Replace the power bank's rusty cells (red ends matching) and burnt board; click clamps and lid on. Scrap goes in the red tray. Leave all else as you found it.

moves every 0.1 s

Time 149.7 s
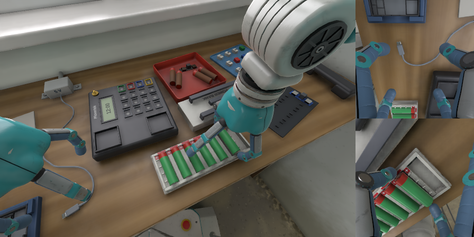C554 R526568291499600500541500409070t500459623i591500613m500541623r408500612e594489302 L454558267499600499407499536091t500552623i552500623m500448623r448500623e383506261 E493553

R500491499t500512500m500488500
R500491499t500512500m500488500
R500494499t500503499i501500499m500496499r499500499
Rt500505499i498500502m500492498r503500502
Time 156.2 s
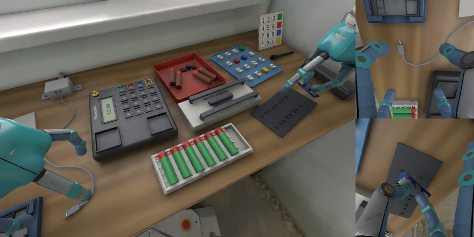C553 R578558322500600500518500402008t500489623i585500617m500511623r424500621e627466285 L454558267499600499407499536091t500552623i552500623m500448623r448500623e383506261 E493553

R471493481500552501500e494504506
R470497481500552500500e492508508
R469499480500552500500
R468499480500552500500
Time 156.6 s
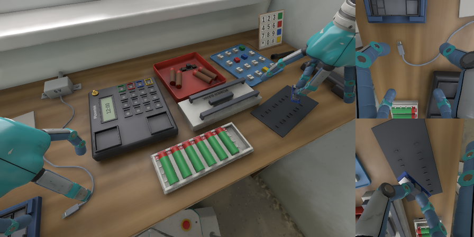C554 R565556314500600500446500416008t500489623i585500617m500511623r425500622e624469288 L454558267499600499407499536091t500552623i552500623m500448623r448500623e383506261 E493553

R469499480500552501500
R470499481500552501500
R469499481500553501500
R469499481500552500500
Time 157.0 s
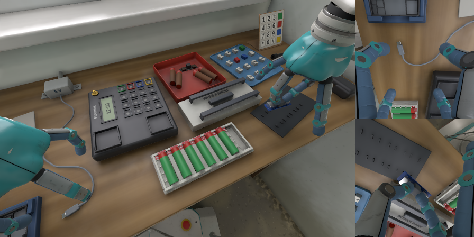C554 R552556306500600500403500477008t500489623i585500617m500511623r425500622e619477292 L454558267499600499407499536091t500552623i552500623m500448623r448500623e383506261 E493553

R469499480500552500500
R470502481500552500500e480524507
R472506482500552501500
R476513484500552501500
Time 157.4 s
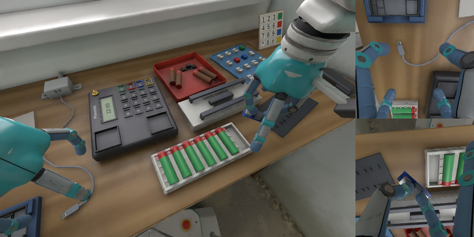C554 R539557298500600500414500551008t500489623i585500617m500511623r425500622e610488294 L454558267499600499407499536091t500552623i552500623m500448623r448500623e383506261 E493553

R480518487500549500500
R485517490500538500500
R490512493500526501500
R496506496500514500500
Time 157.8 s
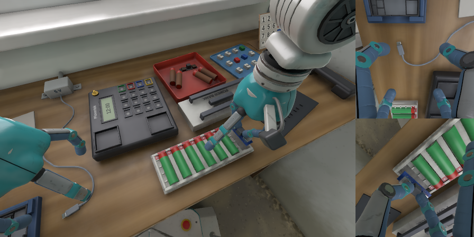C554 R532564294500600500455500589008t500489623i585500617m500511623r425500622e604500292 L454558267499600499407499536091t500552623i552500623m500448623r448500623e383506261 E493553

hold
R500499500
R500499500
hold
R500500500
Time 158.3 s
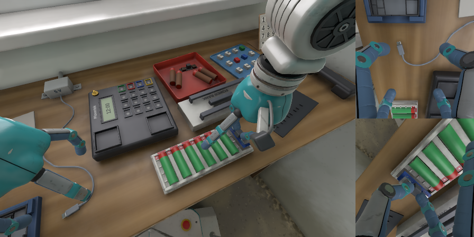C554 R532565294500600500459500591008t500489623i585500617m500511623r425500622e604501291 L454558267499600499407499536091t500552623i552500623m500448623r448500623e383506261 E493553

R500501500501499500500
R500502500
R500503500500498501500
R500504500
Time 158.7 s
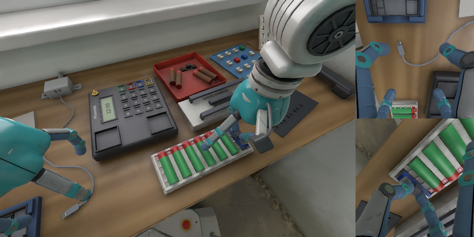C554 R532567294499600500457499590008t500489623i585500617m500511623r425500622e604502291 L454558267499600499407499536091t500552623i552500623m500448623r448500623e383506261 E493553

R501503500
R501501500
R501500500
R501501500
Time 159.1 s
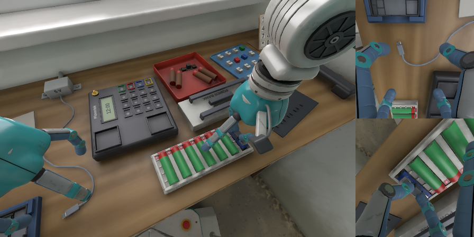C554 R532568294499600500457499590008t500489623i585500617m500511623r425500622e604502291 L454558267499600499407499536091t500552623i552500623m500448623r448500623e383506261 E493553

R501502499
hold
R500500499
R500500500
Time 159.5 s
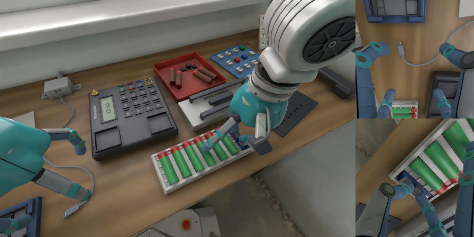C554 R532569294499600500457499590008t500489623i585500617m500511623r425500622e604502290 L454558267499600499407499536091t500552623i552500623m500448623r448500623e383506261 E493553

hold
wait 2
R500499499
R501500499499500502500
R501501499498501504500
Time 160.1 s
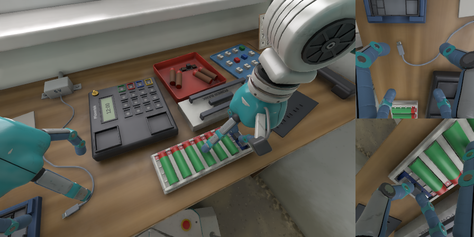C554 R532569294498600500457500590008t500489623i585500617m500511623r425500622e605503290 L454558267499600499407499536091t500552623i552500623m500448623r448500623e383506261 E493553

R501502500497501505500
R501502500498500504500
R501501500499500503500
R501500499499500502500
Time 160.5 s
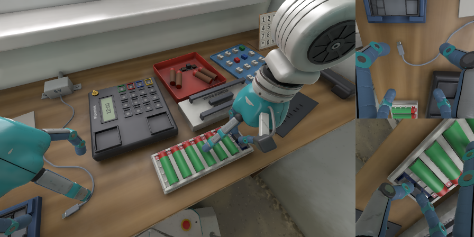C554 R533570294492600497457500591008t500489623i585500617m500511623r425500622e608503288 L454558267499600499407499536091t500552623i552500623m500448623r448500623e383506261 E493553

R500499499
hold
hold
Rt500504498m500494498
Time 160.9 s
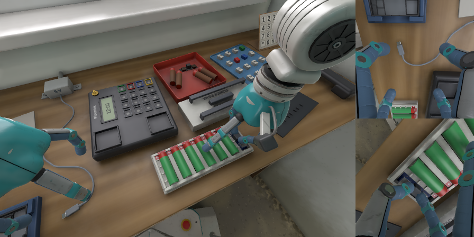C554 R533570294491600496458500591008t500490623i585500617m500511623r425500622e608503288 L454558267499600499407499536091t500552623i552500623m500448623r448500623e383506261 E493553

Rt500501500m500499500
Rt500498500m500502500
Rt500497500m500503500
Rt500495500m500504499
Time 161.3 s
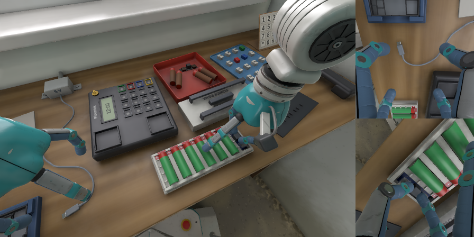C553 R533570294491600496457500591011t500489623i585500617m500513624r425500622e608503288 L454558267499600499407499536091t500552623i552500623m500448623r448500623e383506261 E493553

Rt500494500i503500498m500506500r494500497
Rt500494500i506500495m500506500r489500494
Rt500494500m500503500r485500491
Rm500502500
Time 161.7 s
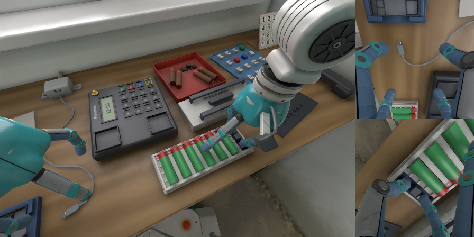C554 R533570294491600496458500591023t500482623i588500615m500518623r416500617e608503288 L454558267499600499407499536091t500552623i552500623m500448623r448500623e383506261 E493553

Ri504500497r492500494
Ri509500492r494500496
Rt500502499i508500493m500496498r494500496
Rt500505498i504500497m500493497r500500501
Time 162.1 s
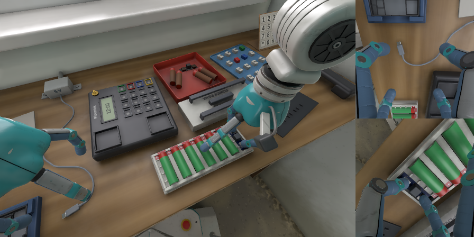C554 R533570294491600496458500591024t500480623i592500612m500518623r406500610e608503288 L454558267499600499407499536091t500552623i552500623m500448623r448500623e383506261 E493553

Ri499500500r505500504
R500496499i498500501r505500504
R500491499t500499502i504500496m500505503r497500497
R500484500t500499501i504500497m500501501r496500496
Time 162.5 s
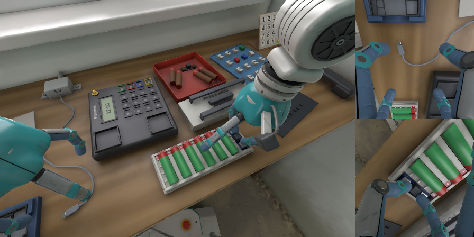C554 R533569294491600496457500591014t500485621i590500613m500512620r410500613e608502288 L454558267499600499407499536091t500552623i552500623m500448623r448500623e383506261 E493553

R500479500t500498502i505500496m500505503r495500495
R500479500m500503501
R500483500e501490506
R500489499r499500500
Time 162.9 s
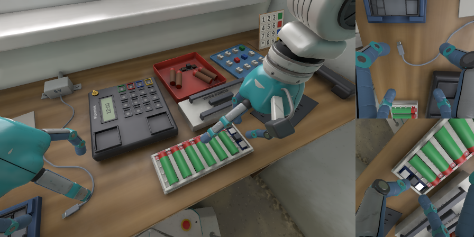C554 R533562294491600496457500590021t500482623i596500609m500517623r405500609e609498290 L454558267499600499407499536091t500552623i552500623m500448623r448500623e383506261 E493553

Rr499500500
hold
hold
Rt500497501i499500501m500503501r502500502
Rt500485504i494500505m500516504r507500505
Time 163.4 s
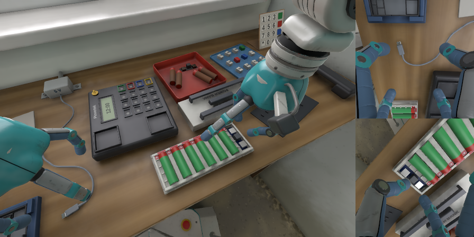C554 R533560294492600496457500590023t500482624i596500609m500518623r404500608e609497291 L454558267499600499407499536091t500552623i552500623m500448623r448500623e383505261 E493553

Rt500467505i486500510m500528505r514500510
Rt500459502i481500512m500545501r520500512
Rt500461496i482500510m500541497r518500510
Rt500478495r512500506
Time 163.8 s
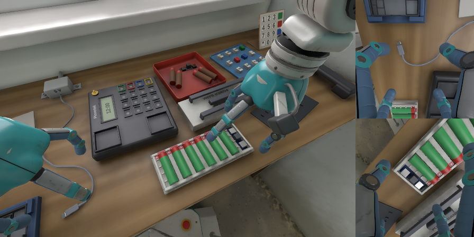C554 R533560294492600496457500590102t500441628i579500620m500557628r421500620e609497291 L454558267499600499407499536091t500552623i552500623m500448623r448500623e383505261 E493553

Rt500486496m500516496
hold
Rt500496499
R500498500500499500500t500504500i494500501m500496500r505500501
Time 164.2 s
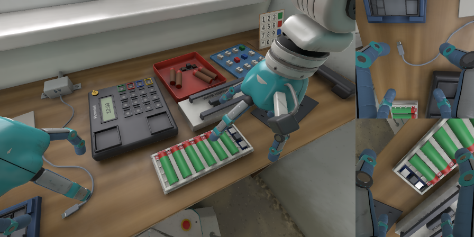C554 R533560294492600496457500590126t500427624i574500623m500573624r427500623e609497291 L454558267499600499407499536091t500552623i552500623m500448623r448500623e383505261 E493553

R501496502501492500500t500512500i487500501m500488500r513500501
R502494505502483500500i487500500m500489499
R503491509503471500500t500509499i489500499m500491498r511500499
R504487512504461500500t500506499i490500499m500491499r510500499
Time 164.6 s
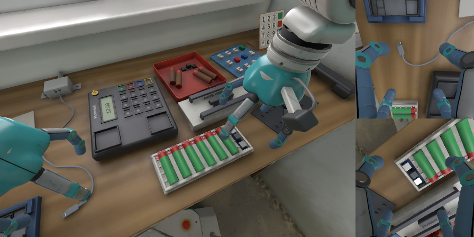C554 R533558296492600497437498577108t500439624i560500623m500561623r440500624e609493293 L454558267499600499407499536091t500552623i552500623m500448623r448500623e383506261 E493553

R505486514504455499500t500505500i488500500m500489500r510500500
R506488515504452499500t500505500i487500500m500488500r512500500
R506492516503452499500t500506500i487500500m500488500r512500500
R506495517503452499500t500508500i488500500m500488500r511500500
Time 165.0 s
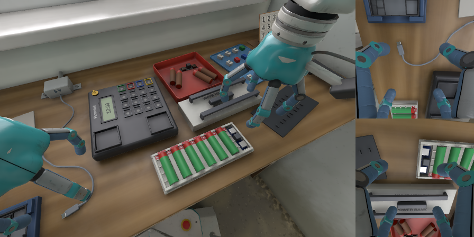C554 R536554302495600498404496528091t500445623i548500623m500550623r451500623e609484296 L454558267499600499407499536091t500552623i552500623m500448623r448500623e383505261 E493553

R507497519503452499500t500508500i488500500m500488500r512500500
R507499519503452499500t500509500i488500500m500488500r512500500
R507501518503452499500t500508500i488500500m500488500r512500500
R506503517502451499500t500510500i488500500m500488500r512500500
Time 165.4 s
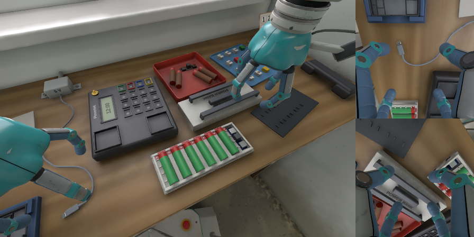C554 R538553310497600499409497459068t500455623i534500623m500536623r464500623e608479298 L454558267499600499407499536091t500552623i552500623m500448623r448500623e383506261 E493553

R506506517502453498500t500512500i489500500m500488500r513500500
R506507515501455498500t500512500i495500500m500493500r506500500e494492505
R505505511501465499500t500513500i495500500m500494500r506500500
R503503508501477499500t500510500i499500500m500498500r502500500
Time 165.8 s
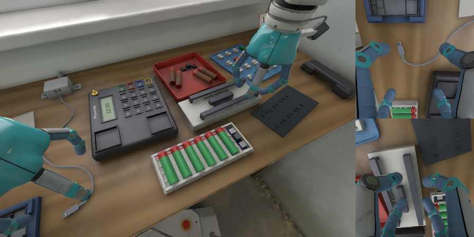C554 R541557317499600500458499409041t500470623i524500623m500524623r476500624e606475300 L454558267499600499407499536091t500552623i552500623m500448623r448500623e383505261 E493553

R501501504501488500500t500503499i492500498m500492498r509500498
Rt500503500i498500500m500498500r502500500
R500499499500499500500t500503499i497500499m500496499r504500499
Rt500506498i496500498m500495498r505500498
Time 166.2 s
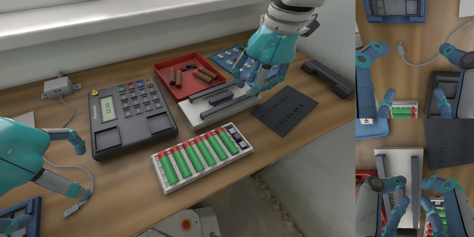C554 R541557319499600500468500405031t500476623i520500623m500520623r480500623e606475300 L454558267499600499407499536091t500552623i552500623m500448623r448500623e383506261 E493553

Rt500501500i500500501m500499500r500500499
R500499499t500503499i496500498m500496498r504500498
R500502499t500500501i500500501m500500501r499500500
R500507498i503500501m500504502r496500502
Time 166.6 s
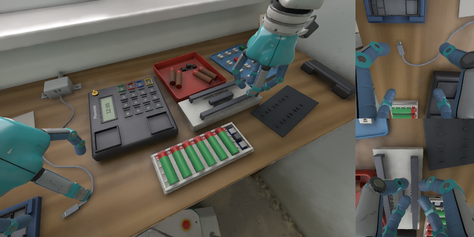C554 R541558319499600500468500405024t500479622i517500622m500517622r483500621e606476300 L454558267499600499407499536091t500552623i552500623m500448623r448500623e383506261 E493553

R499511498m500504502
R499513499500499500500
R499512499
R500508499m500501500
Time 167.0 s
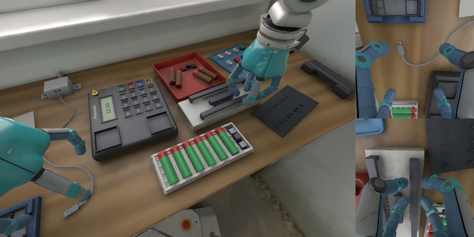C554 R541564318499600500469500405028t500479623i521500623m500520623r479500623e605479300 L454558267499600499407499536091t500552623i552500623m500448623r448500623e383506261 E493553

hold
R500500499
R500499499t500504500i496500500m500495500r505500500
Ri495500500r506500500
Rt500504500i495500500m500494500
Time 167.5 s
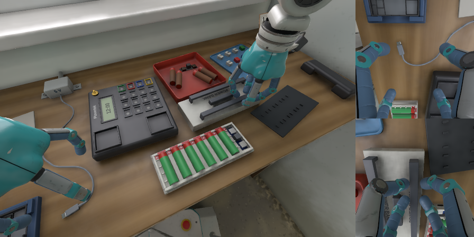C554 R541565318499600500469500405023t500482623i519500623m500518624r482500624e604480300 L454558267499600499407499536091t500552623i552500623m500448623r448500623e383506261 E493553

Rt500505501i495500500m500494500r506500500
Rt500504500i494500499m500494499r501500499
R500499500t500501500i498500499m500497499r503500499
Rt500510494i484500491m500483490r518500490
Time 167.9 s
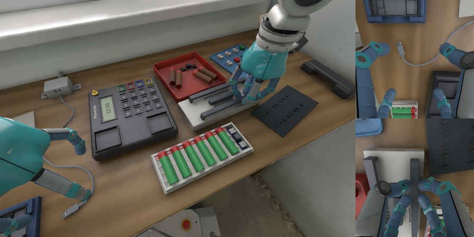C554 R541565318500600500469500405018t500484624i516500624m500516624r483500624e604480300 L454558267499600499407499536091t500552623i552500623m500448623r448500623e383506261 E493553

Rt500520487i472500480m500471479r531500479
R500499499t500526481i465500471m500464469r537500469
Rt500524483i466500473m500466472r535500471
Rt500520485i469500476m500469475
